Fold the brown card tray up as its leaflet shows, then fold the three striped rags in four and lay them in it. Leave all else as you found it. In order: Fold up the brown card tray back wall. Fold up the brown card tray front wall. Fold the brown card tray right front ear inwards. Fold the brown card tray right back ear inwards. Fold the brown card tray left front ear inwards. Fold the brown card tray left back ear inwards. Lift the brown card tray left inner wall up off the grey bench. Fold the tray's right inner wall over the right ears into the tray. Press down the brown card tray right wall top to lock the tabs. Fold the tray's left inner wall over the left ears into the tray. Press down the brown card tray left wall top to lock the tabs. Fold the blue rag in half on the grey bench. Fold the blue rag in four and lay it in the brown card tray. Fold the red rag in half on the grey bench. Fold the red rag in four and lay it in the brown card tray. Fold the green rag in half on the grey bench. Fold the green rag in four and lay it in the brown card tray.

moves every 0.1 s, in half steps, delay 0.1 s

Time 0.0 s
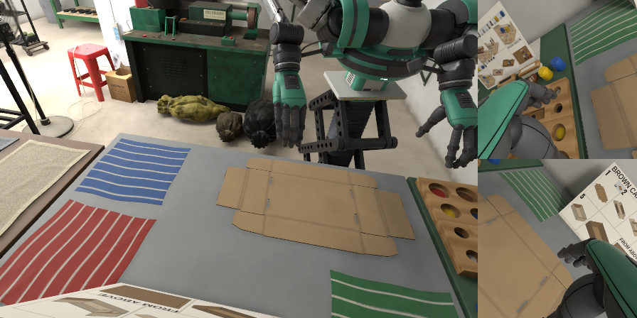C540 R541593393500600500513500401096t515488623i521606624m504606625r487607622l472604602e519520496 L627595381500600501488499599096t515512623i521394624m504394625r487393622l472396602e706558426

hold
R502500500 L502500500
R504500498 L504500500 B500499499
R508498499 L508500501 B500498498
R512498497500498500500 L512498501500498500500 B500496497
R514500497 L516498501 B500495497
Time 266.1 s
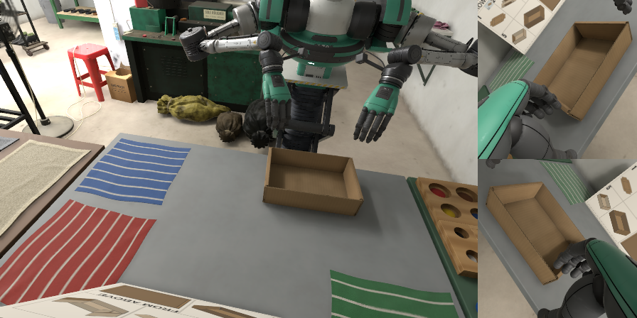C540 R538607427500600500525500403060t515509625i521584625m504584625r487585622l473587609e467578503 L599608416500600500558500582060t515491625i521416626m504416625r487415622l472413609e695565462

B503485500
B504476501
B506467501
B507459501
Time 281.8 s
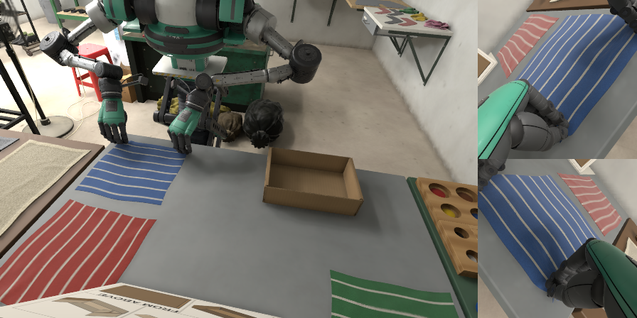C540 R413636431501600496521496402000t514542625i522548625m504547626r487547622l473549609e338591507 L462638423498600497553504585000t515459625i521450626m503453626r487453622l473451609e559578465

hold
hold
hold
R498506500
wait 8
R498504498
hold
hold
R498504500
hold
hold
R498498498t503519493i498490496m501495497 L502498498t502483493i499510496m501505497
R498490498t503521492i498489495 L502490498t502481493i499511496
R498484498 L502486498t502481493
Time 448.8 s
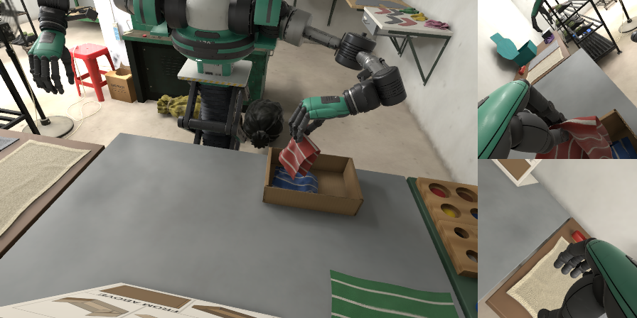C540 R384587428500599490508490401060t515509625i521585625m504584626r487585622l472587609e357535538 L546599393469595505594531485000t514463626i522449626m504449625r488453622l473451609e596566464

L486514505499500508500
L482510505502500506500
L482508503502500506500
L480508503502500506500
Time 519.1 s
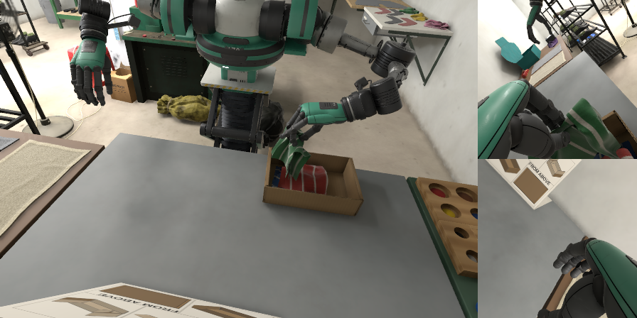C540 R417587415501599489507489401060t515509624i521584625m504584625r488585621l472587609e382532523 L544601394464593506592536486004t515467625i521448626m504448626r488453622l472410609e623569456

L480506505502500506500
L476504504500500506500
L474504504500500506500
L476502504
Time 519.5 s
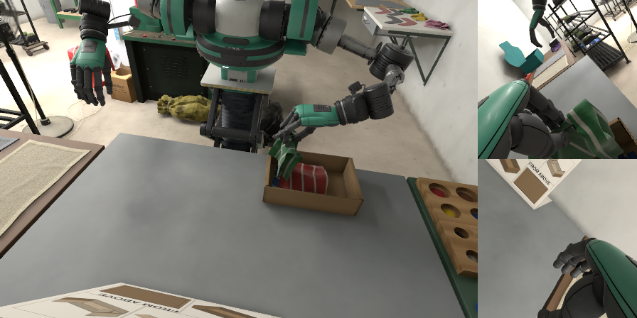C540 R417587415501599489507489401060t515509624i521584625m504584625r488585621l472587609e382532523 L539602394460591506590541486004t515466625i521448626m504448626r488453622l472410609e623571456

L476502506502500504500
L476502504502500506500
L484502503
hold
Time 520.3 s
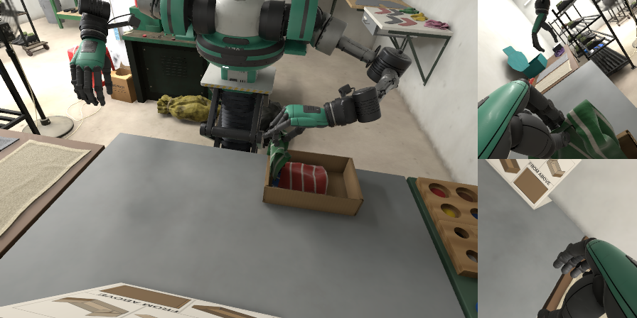C540 R417587415501599489507489401060t515509624i521584625m504584625r488585621l472587609e382532523 L534603395456590507589544487004t515466625i521448626m504448626r488453622l472410609e621573455

hold
hold
hold
hold
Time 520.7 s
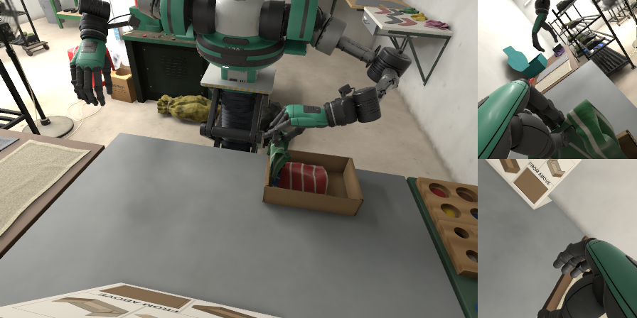C540 R417587415501599489507489401060t515509624i521584625m504584625r488585621l472587609e382532523 L534603395456590507589544487004t515466625i521448626m504448626r488453622l472410609e621573455

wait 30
L504506500
L506514500
L508518499
L508518499
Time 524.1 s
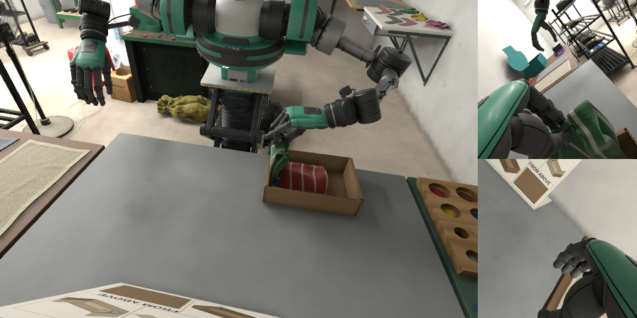C540 R417587415501599489507489401060t515509624i521584625m504584625r488585621l472587609e382532523 L535605395456590507589544487004t515466625i521448626m504448626r488453622l472410609e622573455

L516514497
L524510496
L530506494
L532508496
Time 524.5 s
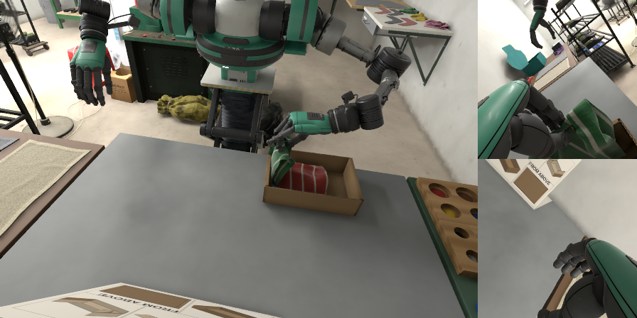C540 R417587415501599489507489401060t515509624i521584625m504584625r488585621l472587609e382532523 L539608395456590507589544487004t515466625i521448626m504448626r488453622l472410609e622573456

L530510496
L528512496
L528510496
L528510496500500502500
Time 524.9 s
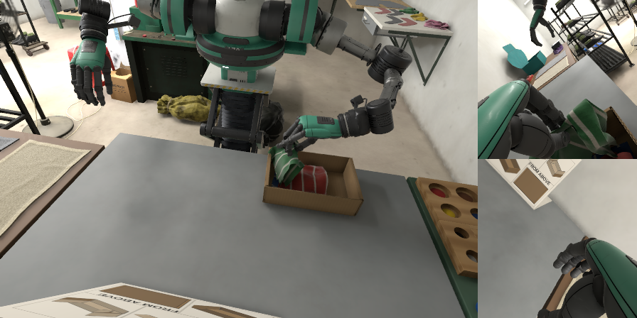C540 R417587415501599489507489401060t515509624i521584625m504584625r488585621l472587609e382532523 L545610394456590507589544487004t515466625i521448626m504448626r488453622l472410609e623572458

L528510494
L526512496
L524512496500500502500
L522514497
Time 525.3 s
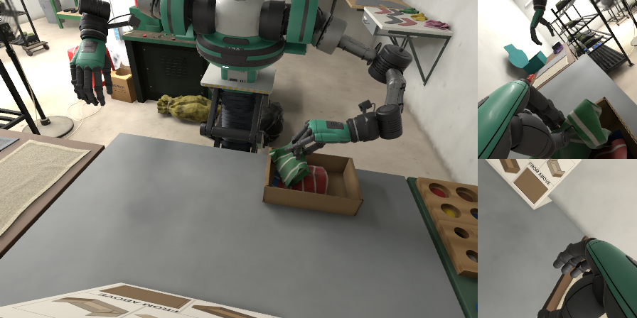C540 R417587415501599489507489401060t515509624i521584625m504584625r488585621l472587609e382532523 L550612393455589507588545487004t515466625i521448626m504448626r488453622l472410609e624572459

L522516495
L520516495
L520516495502500502500
L518514497
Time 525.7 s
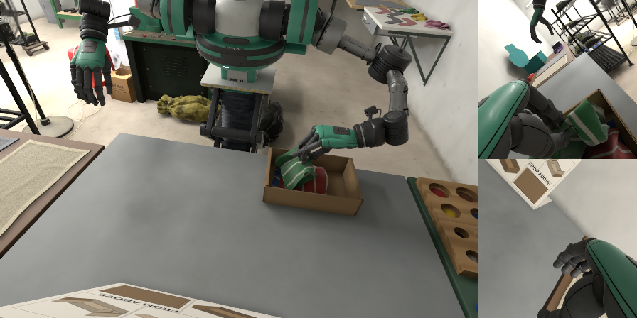C540 R417587415501599489507489401060t515509624i521584625m504584625r488585621l472587609e382532523 L555615392455589507588546487003t515466625i521448626m504448626r488453622l472410609e624573459

L512508499e500496498
hold
L502500500
hold
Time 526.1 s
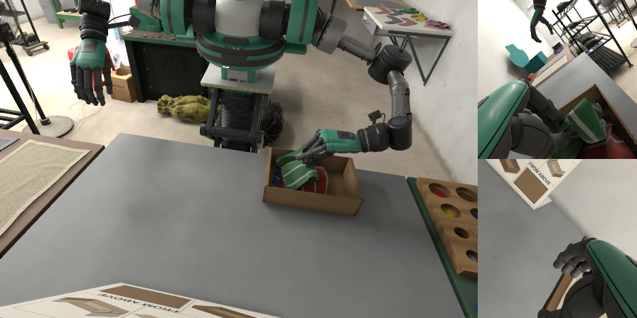C540 R417587415501599489507489401060t515509624i521584625m504584625r488585621l472587609e382532523 L557617392454588508587547487003t515466625i521448626m504448626r488453622l472410609e624573459

hold
hold
L500498500
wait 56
L506506498500500502500
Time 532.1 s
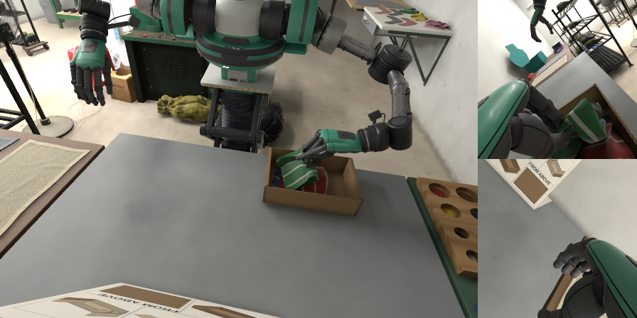C540 R417587415501599489507489401060t515509624i521584625m504584625r488585621l472587609e382532523 L557617392454588508587547487003t515466625i521448626m504448626r488453622l472410609e624573459

L512514495
L516518493500500502500
L514516493
L514516493500500502500
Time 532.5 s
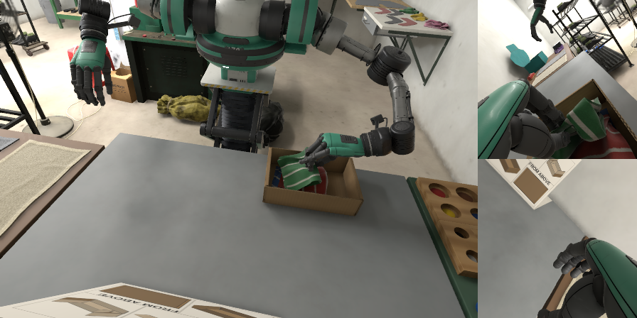C540 R417587415501599489507489401060t515509624i521584625m504584625r488585621l472587609e382532523 L559620390453588507587548487003t515466625i521448626m504448626r488453622l472410609e623574458

L514516493
L514516495500500502500
L512516495
L511516493
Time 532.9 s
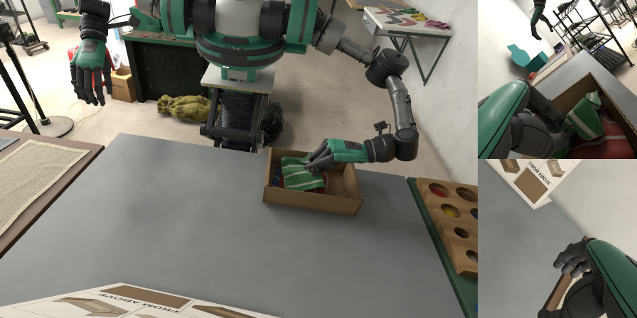C540 R417587415501599489507489401060t515509624i521584625m504584625r488585621l472587609e382532523 L562623389452587507586549487004t515466625i521448626m504448626r488453622l472410609e622576458

L511514493500500502500
L510514495
L508514495
L506510496
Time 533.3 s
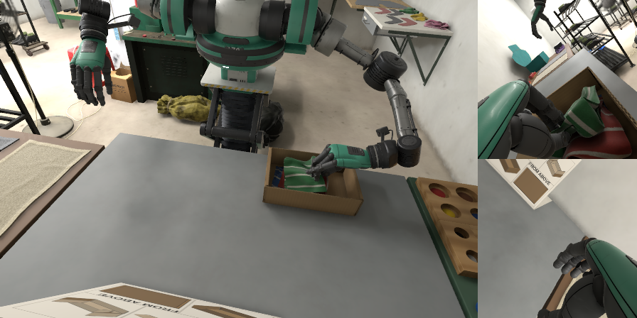C540 R417587415501599489507489401060t515509624i521584625m504584625r488585621l472587609e382532523 L564626388451587507586550487003t515466625i521448626m504448626r488453622l472410609e621577457

hold
hold
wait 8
L502500500500500498500t502484495i500509497m500504498r500498500l500501500
L504498500500500496500t501496498i500497500m499493500r498487501
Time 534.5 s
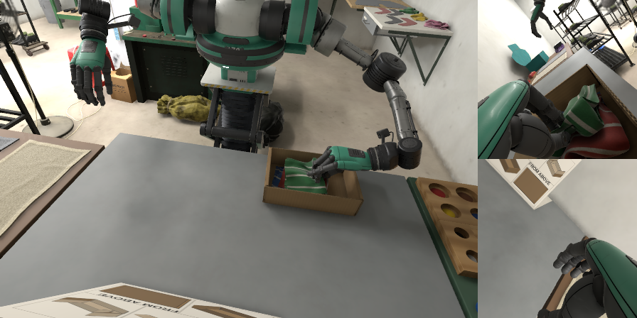C540 R417587415501599489507489401060t515509624i521584625m504584625r488585621l472587609e382532523 L565627388451587507586549487004t515466625i521447626m504448626r488453622l472410609e621578456

L506498498500500494500t500514500i500481501m500482500r499472501l500505501
L506498498498500494500t500522499i499474500m500470500r499470500l500504500
L504498498498500494500t500523500i500476499m500477499r500480499
L506498500498500494500t500513500i500485498r501494499
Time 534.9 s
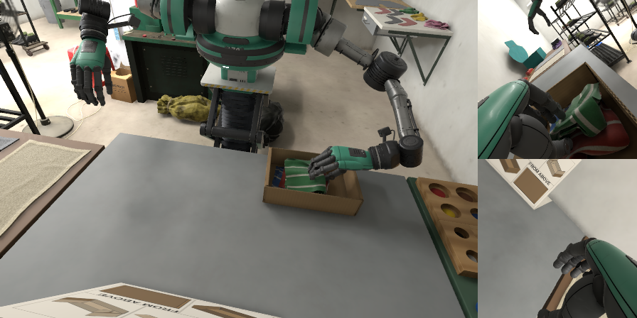C540 R417587415501599489507489401060t515509624i521584625m504584625r488585621l472587609e382532523 L566627387454589507588546487039t515480625i521428627m504425627r486425623l472415609e621577456

L508496499499500492500t500504500m500497499r501495499l500501500
L510498499499500490500
L512498499499500490500
L512498499499500490500
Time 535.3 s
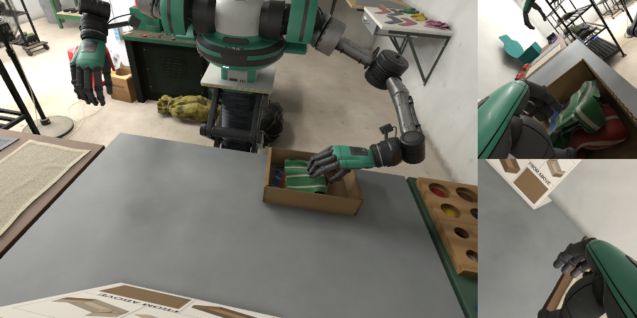C540 R417587415501599489507489401060t515509624i521584625m504584625r488585621l472587609e382532523 L568627387460591506590541486055t515488625i521418626m504418625r487419622l472416609e622576457

L512498497499500490500
L512498497499500490500
L512496499499500492500
L510494501499500492500
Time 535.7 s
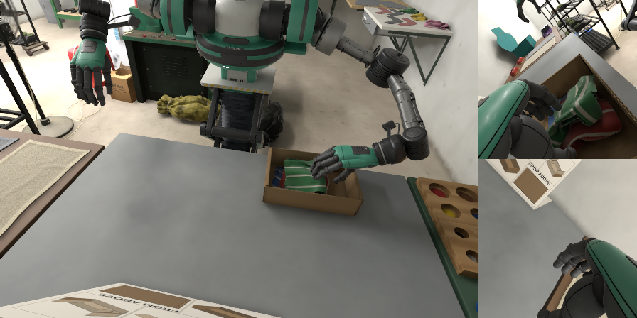C540 R417587415501599489507489401060t515509624i521584625m504584625r488585621l472587609e382532523 L571626387467594505593534486055t515488625i521418626m504418625r487418622l472416609e622574457

L508492501499500492500
L508492499499500492500
L510492497499500492500
L510490499499500492500
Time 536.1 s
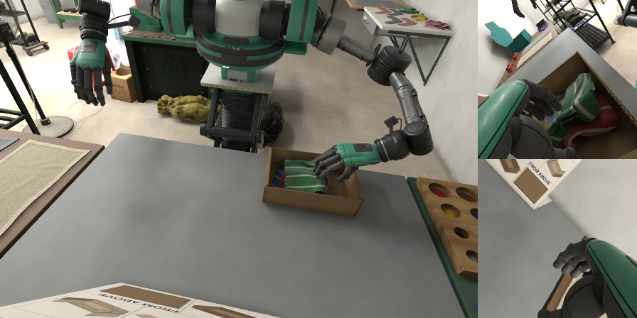C540 R417587415501599489507489401060t515509624i521584625m504584625r488585621l472587609e382532523 L573625386472596504595528486055t515488625i521418626m504418625r487418622l472416609e623573457

L506484500498498494500
L504476500500494494500
L502472500500492494500
L502470500500492496500
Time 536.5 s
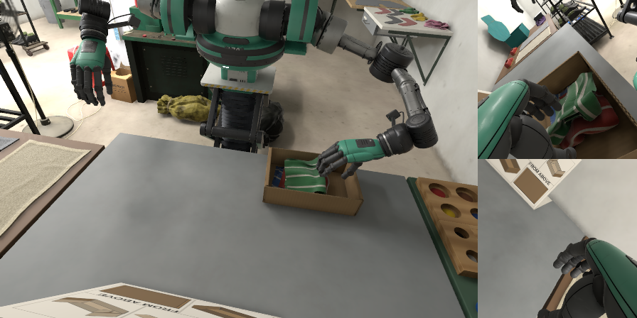C540 R417587415501599489507489401060t515509624i521584625m504584625r488585621l472587609e382532523 L574621386477597503597524489055t515488625i521418626m504418625r487418622l472416609e624570458

L502464502498488498500
L500458502500482498500
L500454502500476498500
L498454502500476498500
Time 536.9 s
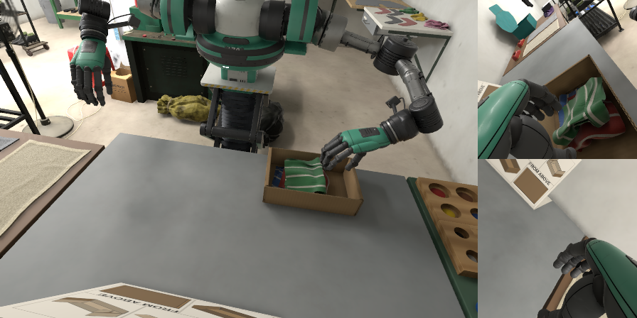C540 R417587415501599489507489401060t515509624i521584625m504584625r488585621l472587609e382532523 L574613386478598501598522500055t515488625i521418626m504418625r487418622l472416609e627565462

L500454502500476498500
L500458502500478500500
L500472500
hold
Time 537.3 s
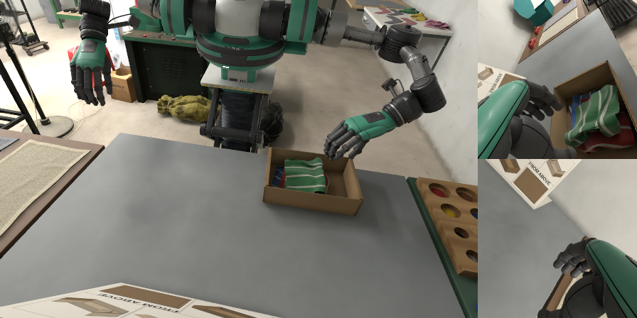C540 R417587415501599489507489401060t515509624i521584625m504584625r488585621l472587609e382532523 L574605386479598497597521514055t515488625i521418626m504418625r487418622l472416609e630558467

L500498498500500500500
hold
hold
L496502504500488498500
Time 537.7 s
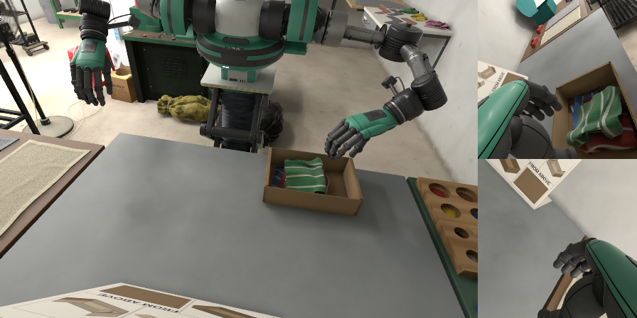C540 R417587415501599489507489401060t515509624i521584625m504584625r488585621l472587609e382532523 L574605386479598497597521514055t515488625i521418626m504418625r487418622l472416609e630558467

L492504505502474496500
L489506507502468494500
L490508505502468494500
L490508505502468496500
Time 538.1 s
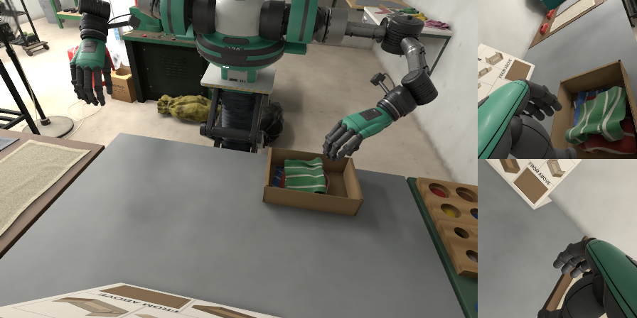C540 R417587415501599489507489401060t515509624i521584625m504584625r488585621l472587609e382532523 L573606387484599495593517533055t515488625i521418626m504418625r487418622l472416609e631552472

L490506503502468496500
L490506503502470494500
L490506505502470494500
L490508505502468494500e501486514
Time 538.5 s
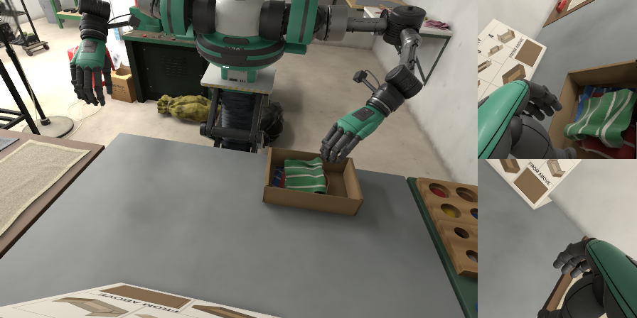C540 R417587415501599489507489401060t515509624i521584625m504584625r488585621l472587609e382532523 L571608387489599494584513553055t515488625i521418626m504418625r487418622l472416609e631547476

L490508505502468494500e501484514
L492508503502470496500e499488508
L494512504504472498500
L494512502504472498500
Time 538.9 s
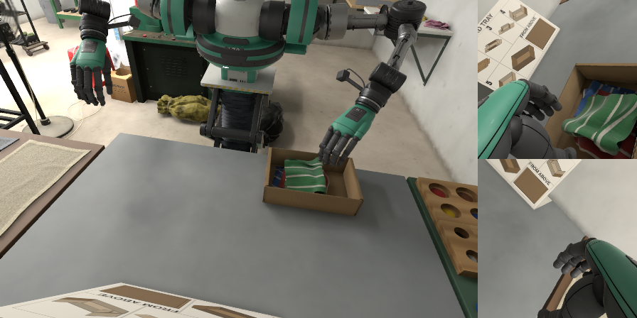C540 R417587415501599489507489401060t515509624i521584625m504584625r488585621l472587609e382532523 L570610388493600494571509569055t515488625i521418626m504418625r487418622l472416609e632544478

L492514501504472496500
L492514501504472496500
L492514501504472498500
L494514502504470498500
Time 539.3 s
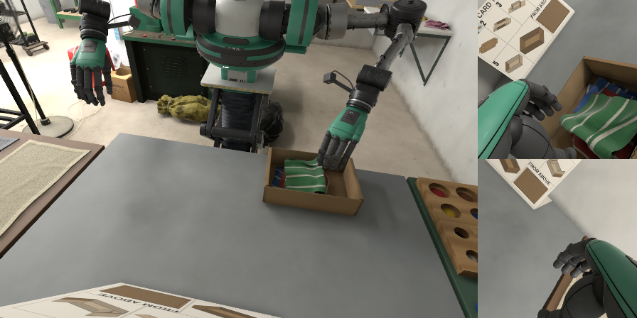C540 R417587415501599489507489401060t515509624i521584625m504584625r488585621l472587609e382532523 L568612389496600496557505582055t515488625i521418626m504418625r487418622l472416609e631544477

L494514504504470496500
L494512502504472496500
L494512502504472498500
L494514502504472498500
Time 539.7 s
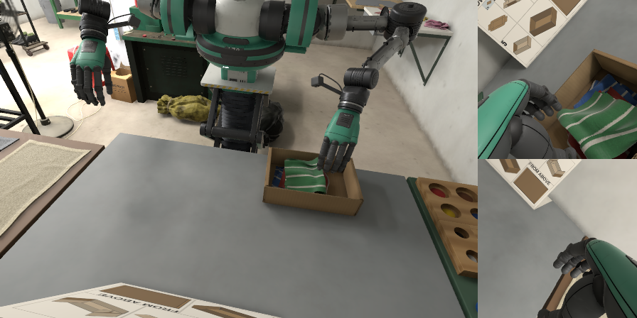C540 R417587415501599489507489401060t515509624i521584625m504584625r488585621l472587609e382532523 L567615389499600499539501592055t515488625i521418626m504418625r487418622l472416609e631547475

L494516502504474496500
L496518502504482498500
L498522502
L500524500
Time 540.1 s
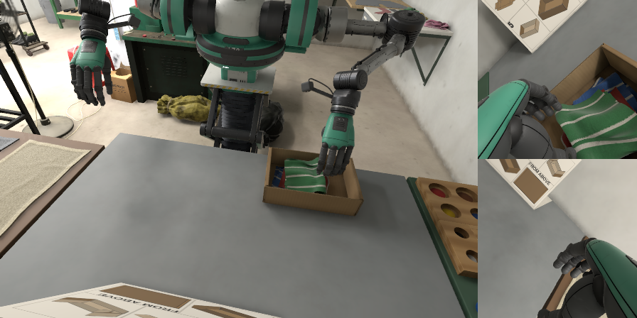C540 R417587415501599489507489401060t515509624i521584625m504584625r488585621l472587609e382532523 L566619390500600501527499596055t515488625i521418626m504418625r487418622l472416609e631552473

L500524500
L500522500
L500524500
L500524500
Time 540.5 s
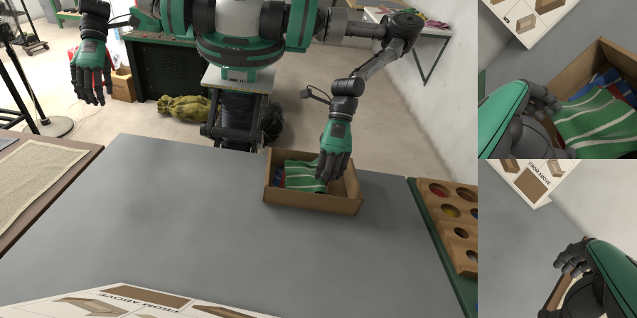C540 R417587415501599489507489401060t515509624i521584625m504584625r488585621l472587609e382532523 L566624390500600501527499596055t515488625i521418626m504418625r487418622l472416609e631554472

L500524500
L500524500
L500522500
L500514500
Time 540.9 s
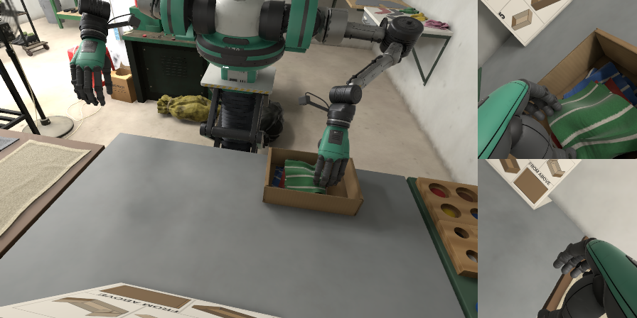C540 R417587415501599489507489401060t515509624i521584625m504584625r488585621l472587609e382532523 L566629390500600501527499596055t515488625i521418626m504418625r487418622l472416609e631556471

L500506500
hold
hold
hold
L500504500
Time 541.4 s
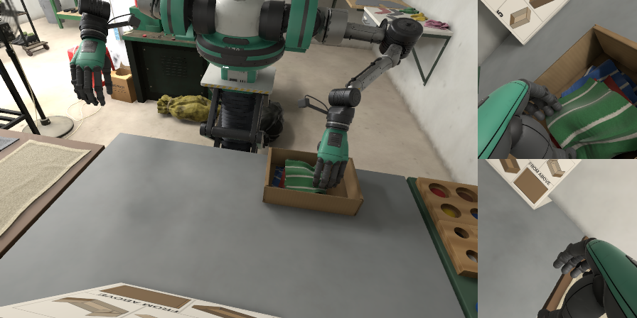C540 R417587415501599489507489401060t515509624i521584625m504584625r488585621l472587609e382532523 L566630390500600502527499596055t515488625i521418626m504418625r487418622l472416609e631556471

L500510500
L500514500
L500510500
L500500500
